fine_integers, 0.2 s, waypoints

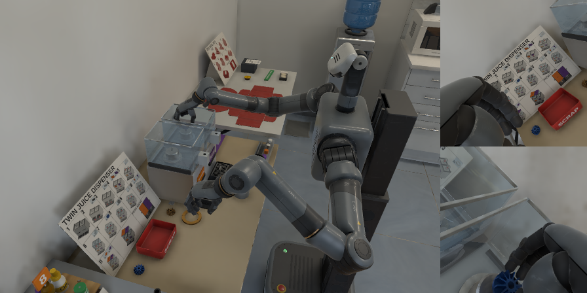R 719 -162 275, 5 1 -100, 98 21 5, 33, tips 17 19 124, 26 69 125, 6 69 124, -14 43 56. L 451 431 377, 9 -1 -100, -98 17 -9, 22, tips 17 -28 123, 25 -66 124, 6 -66 124, -14 -66 120. Base. Camera 246 1094 1115, 19 -79 -59, -97 -24 1
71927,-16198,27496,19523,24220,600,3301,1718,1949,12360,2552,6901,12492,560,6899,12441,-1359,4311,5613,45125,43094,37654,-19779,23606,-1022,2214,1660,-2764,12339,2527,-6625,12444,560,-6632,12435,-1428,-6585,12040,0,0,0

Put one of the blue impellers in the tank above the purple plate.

71889,-16200,26854,19522,24215,604,1810,1823,2912,12260,2552,6400,12392,560,6438,12282,-1348,4314,5605,45126,43072,37661,-19778,23605,-1022,2231,1666,-2773,12340,2481,-6624,12410,560,-6672,12439,-1430,-6510,12045,-3,0,0
